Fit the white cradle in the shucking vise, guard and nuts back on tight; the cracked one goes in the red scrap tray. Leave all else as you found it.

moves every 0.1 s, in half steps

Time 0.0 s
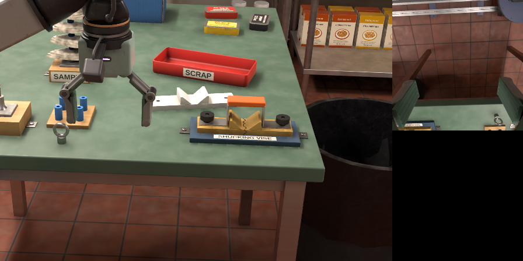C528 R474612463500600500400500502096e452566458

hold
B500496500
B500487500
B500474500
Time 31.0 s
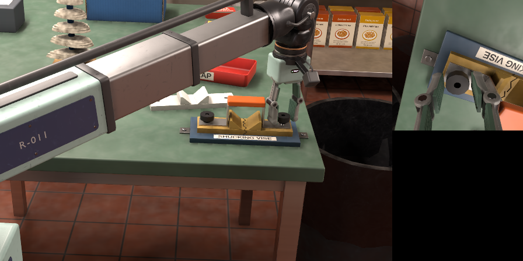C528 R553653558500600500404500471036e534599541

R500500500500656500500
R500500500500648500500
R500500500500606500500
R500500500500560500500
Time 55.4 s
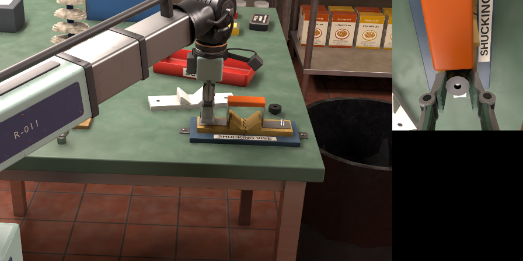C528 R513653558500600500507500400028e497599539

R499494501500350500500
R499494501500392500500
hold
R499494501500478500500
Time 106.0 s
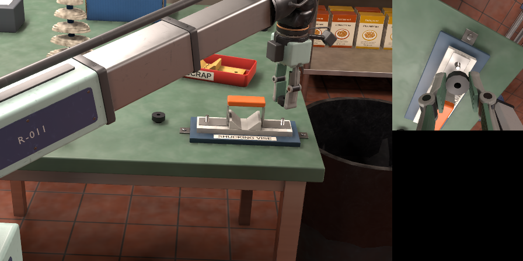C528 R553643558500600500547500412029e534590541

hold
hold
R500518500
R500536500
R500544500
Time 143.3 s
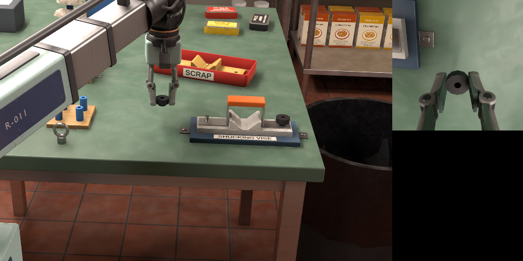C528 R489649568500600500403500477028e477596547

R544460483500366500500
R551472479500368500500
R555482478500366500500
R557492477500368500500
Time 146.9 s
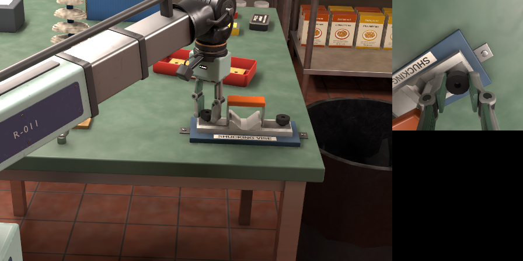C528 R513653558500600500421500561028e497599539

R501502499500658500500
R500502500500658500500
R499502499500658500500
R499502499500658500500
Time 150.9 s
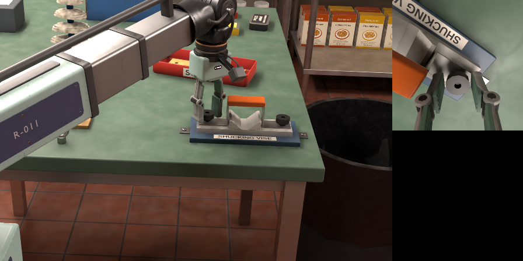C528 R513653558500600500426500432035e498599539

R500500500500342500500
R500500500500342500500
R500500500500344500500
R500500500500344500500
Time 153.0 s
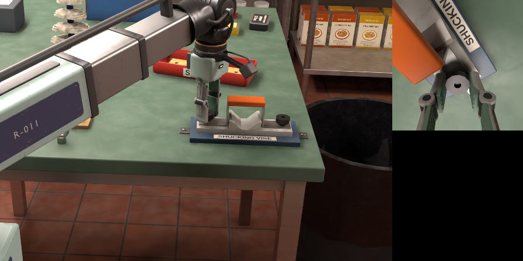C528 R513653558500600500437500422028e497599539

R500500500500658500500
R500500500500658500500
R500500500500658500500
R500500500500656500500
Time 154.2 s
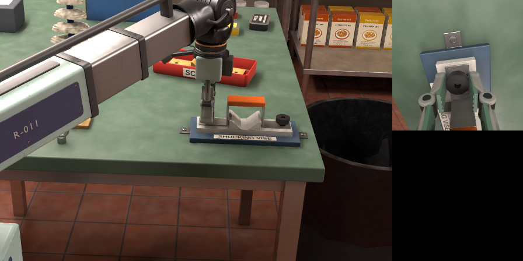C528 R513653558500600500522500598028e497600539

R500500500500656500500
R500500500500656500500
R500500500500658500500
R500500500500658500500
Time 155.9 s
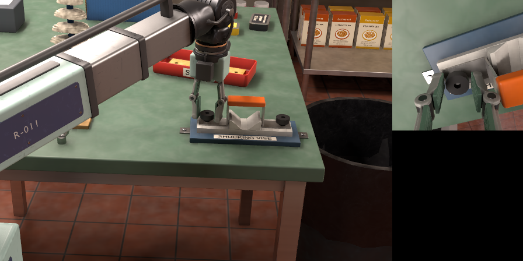C528 R513653558500600500598500479036e497600539

R500500500500350500500
R500500500500344500500
R500500500500344500500
R500500500500344500500
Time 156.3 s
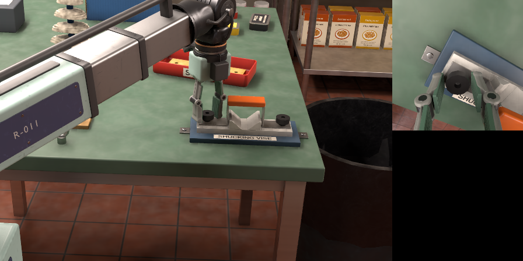C528 R513653558500600500579500561036e497600539

R500500500500344500500
R500500500500344500500
R500500500500344500500
R500500500500342500500
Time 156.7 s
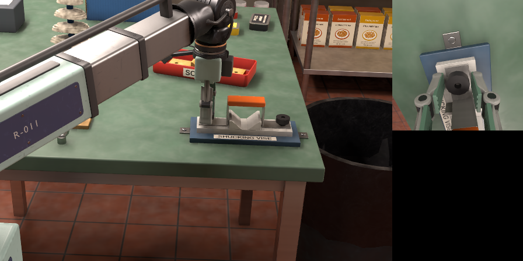C528 R513653558500600500503500600036e497600539

R500500500500342500500
R500500500500342500500
R500500500500344500500
R500500500500344500500
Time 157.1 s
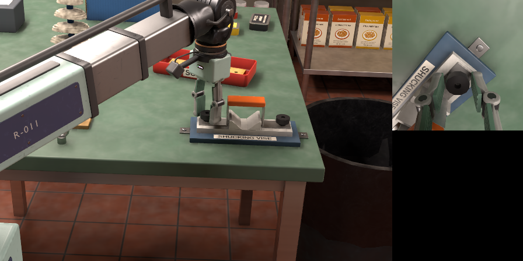C528 R513653558500600500424500564036e497600539

R500500500500344500500
R500500500500344500500
R500500500500344500500
R500500500500344500500
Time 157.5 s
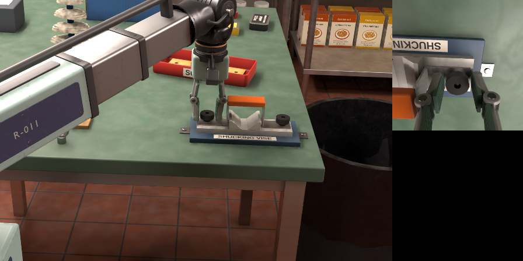C528 R513653558500600500402500481036e497600539

R500500500499342499500
R500500500500342500500
R500500500500342500500
R500500500500344500500
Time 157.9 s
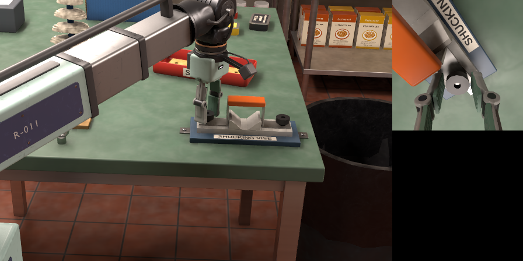C528 R513653558500600500453500412036e498600539

R500500500500344500500
R500500500500344500500
R500500500500352500500
R500500500500392500500
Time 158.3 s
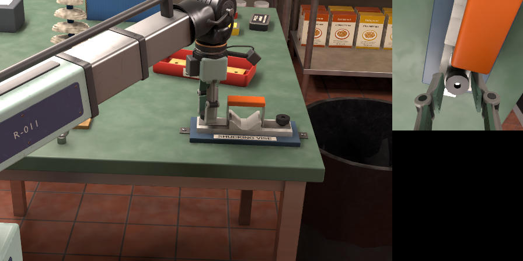C528 R513653558500600500539500408036e497600539

hold
hold
hold
hold
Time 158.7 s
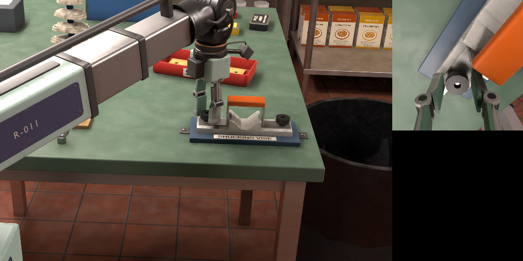C528 R513653558500600500561500421036e497600539

hold
R500500500500502500465
R500500500500512500500
R500500500500554500500
R500500500500602500500
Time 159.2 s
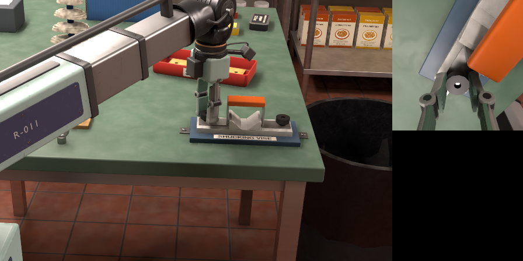C528 R513653558500600500548500412027e497600539

R500500500500636500500
R500500500500650500500
R500500500500654500500
R500500500500656500500
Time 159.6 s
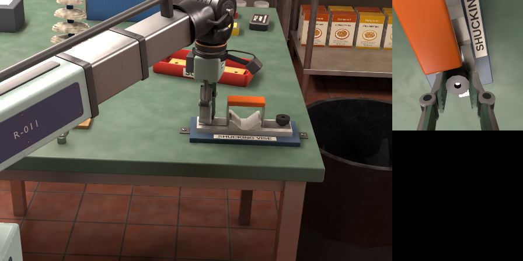C528 R513653558500600500467500406027e497600539

R500500500500658500500
R500500500500658500500
R500500500500658500500
R500500500500656500500
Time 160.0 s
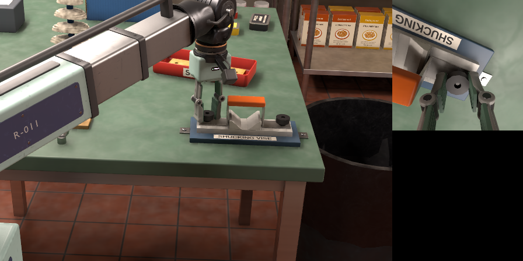C528 R513653558500600500405500467027e497600539

R500500500500656500500
R500500500500656500500
R500500500500658500500
R500500500500658500500
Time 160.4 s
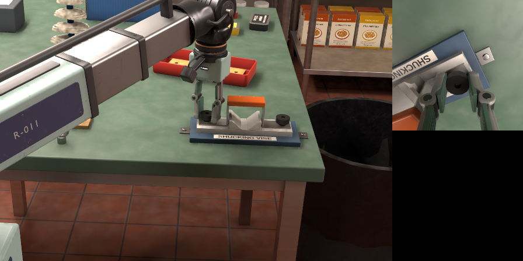C528 R513653558500600500415500553027e497600539

R500500500500658500500
R500500500500656500500
R500500500500656500500
R500500500500656500500
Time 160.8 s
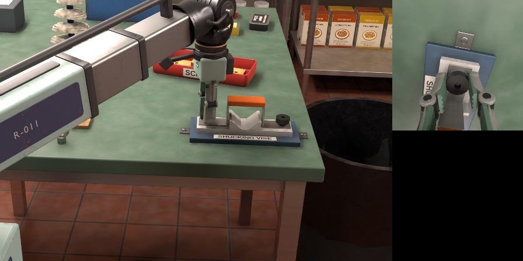C528 R513653558500600500488500599027e497600539

R500500500500656500500
R500500500500658500500
R500500500500658500500
R500500500500658500500
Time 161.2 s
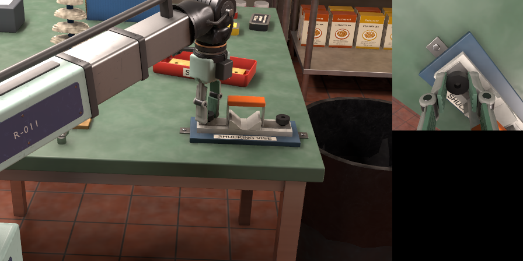C528 R513653558500600500570500571027e497600539

R500500500500656500500
R500500500500656500500
R500500500500656500500
R500500500500648500500
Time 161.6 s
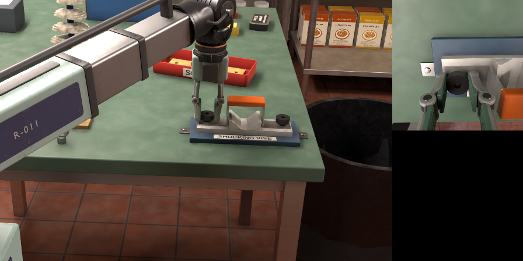C528 R513654558500600500600500491027e497600539

R500500500500608500500
R500500500500560500500
hold
hold
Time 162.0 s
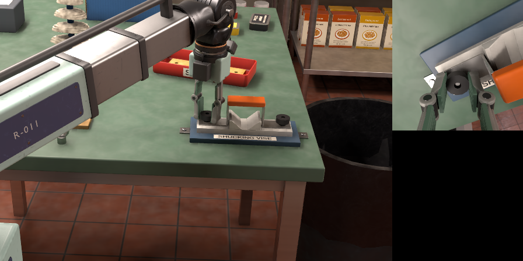C528 R513654558500600500590500456027e497600539

hold
hold
R500500500500498500510
R500500500500486500509
R500500500500446500500
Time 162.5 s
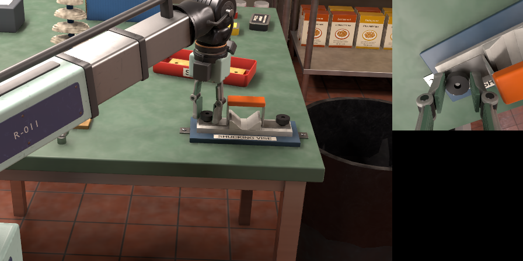C528 R513654558500600500591500459037e497600539

R500500500500400500500
R500500500500364500500
R500500500500350500500
R500500500500344500500
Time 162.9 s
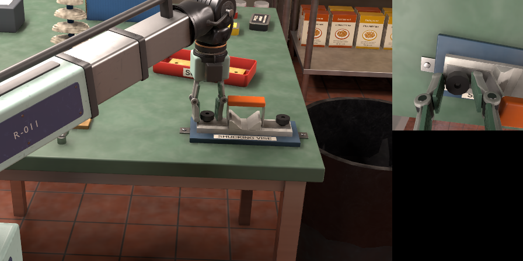C528 R513654558500600500595500531036e497600539

R500500500500344500500
R500500500500344500500
R500500500500344500500
R500500500500342500500
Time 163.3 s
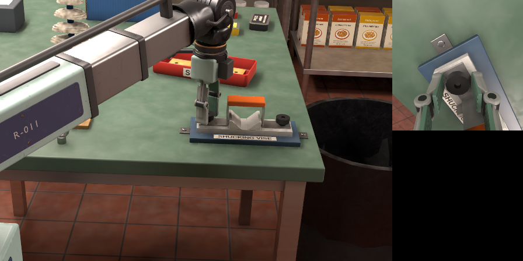C528 R513654558500600500535500593036e497600539

R500500500500342500500
R500500500500344500500
R500500500500344500500
R500500500500344500500
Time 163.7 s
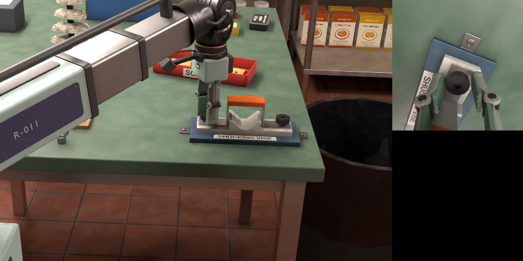C528 R513654558500600500449500586036e497600539

R500500500500342500500
R500500500500342500500
R500500500500344500500
R500500500500344500500
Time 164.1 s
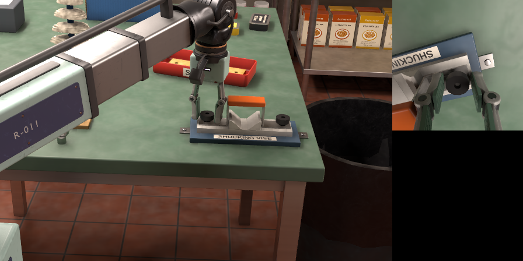C528 R513654558500600500401500514036e497600539

R500500500500344500500
R500500500500344500500
R500500500500344500500
R500500500500344500500
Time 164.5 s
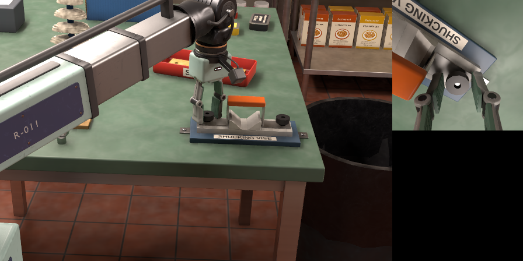C528 R513654558499600500426500432036e498600539

R500500500501342499500
R500500500501342499500
R500500500501342499500
R500500500500344500500
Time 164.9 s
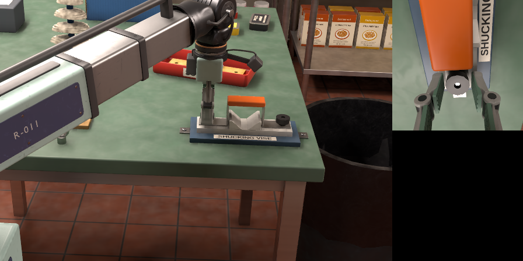C528 R513654558500600500507500400036e497600539

R500500500499352499500
R500500500500394500500
R500500500500440500500
hold
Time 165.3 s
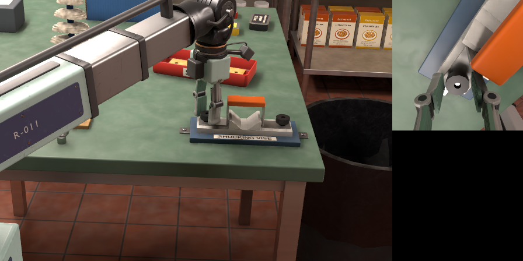C528 R513654558500600500560500420036e497600539

hold
hold
hold
R500500500500504500464
R500500500500514500500
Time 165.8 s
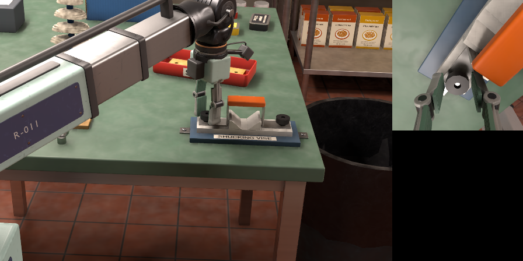C528 R513654558500600500560500420033e497600539

R499500501500556500500
R500500500500600500500
R500500500500636500500
R500500500500650500500
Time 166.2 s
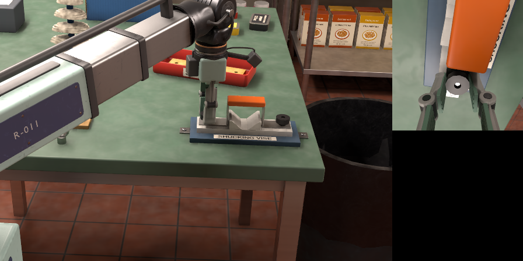C528 R513654558500600500510500400029e497600539

R500500500500656500500
R500500500500656500500
R500500500500656500500
R500500500500656500500
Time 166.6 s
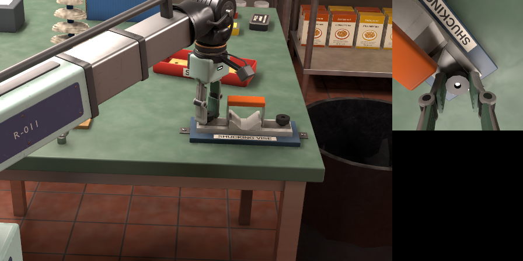C528 R513654558500600500429500430029e497600539

R500500500500658500500
R500500500500658500500
R500500500500658500500
R500500500500656500500
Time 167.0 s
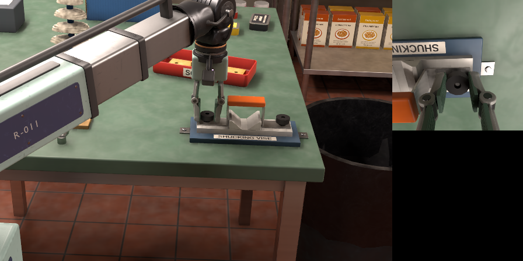C528 R513654558500600500401500511029e497600539

R500500500500656500500
R500500500500656500500
R500500500500658500500
R500500500500658500500
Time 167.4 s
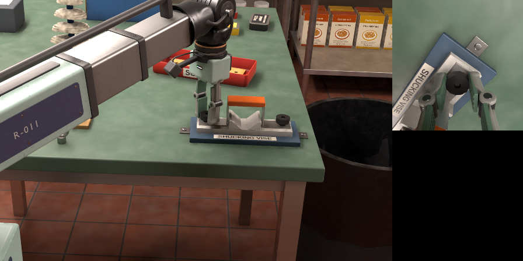C528 R513654558500600500447500584029e497600539

R500500500500656500500
R500500500500656500500
R500500500500656500500
R500500500500658500500
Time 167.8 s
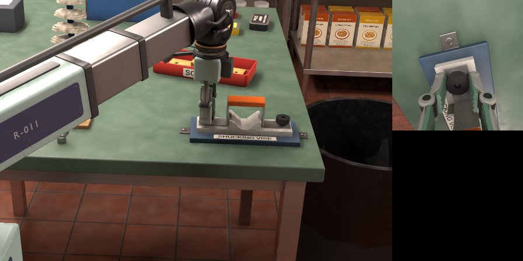C528 R513654558500600500532500595029e497600539

R500500500500658500500
R500500500500658500500
R500500500500656500500
R500500500500656500500
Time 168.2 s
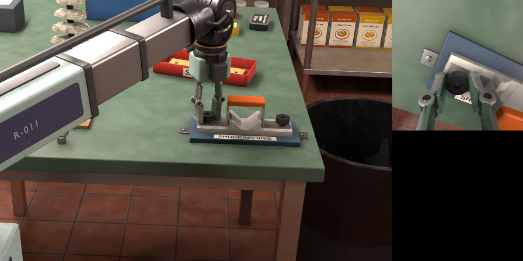C528 R513654558500600500594500534029e497600539

R500500500500656500500
R500500500500648500500
R500500500500608500500
R500500500500560500500
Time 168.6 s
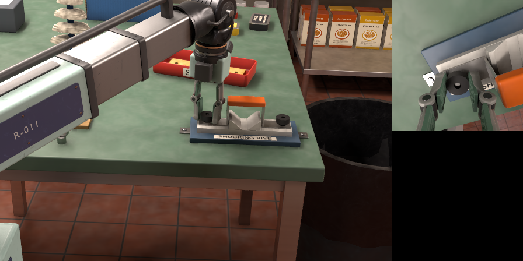C528 R513654558500600500592500461029e498600539

hold
hold
hold
hold
R500500500500498500510
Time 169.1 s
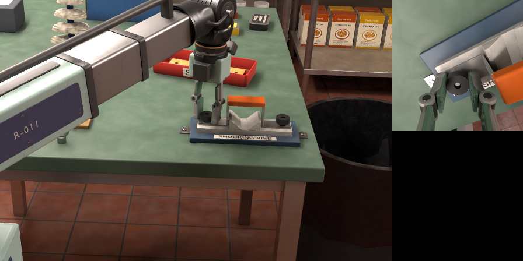C528 R513654558500600500590500456029e498600539

R500500500500486500507
R500500500500446500500
R500498500500400500500
R500500500500366500500
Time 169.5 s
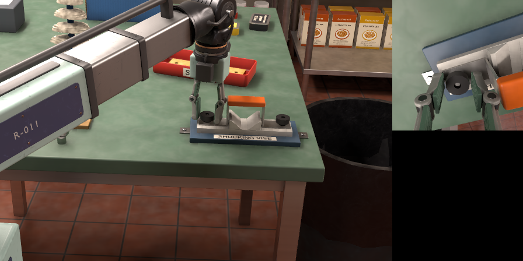C528 R513654558500600500598500479036e498600539

R500500500500352500500
R500500500500346500500
R500500500500346500500
R500500500500344500500
